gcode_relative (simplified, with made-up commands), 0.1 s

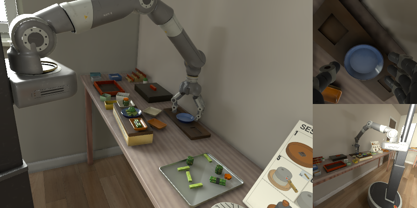R 720 -155 65, 0 0 -100, 39 -92 1, 105, tips 0 -67 176, 30 59 178, 0 61 178, -30 58 178. Base. Camera -198 -781 580, 67 62 -40, 70 -70 9

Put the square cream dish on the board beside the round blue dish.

G91 G1 X0.0 Y-0.2 Z4.8 A0.0 B0.0 C0.0 S102.7
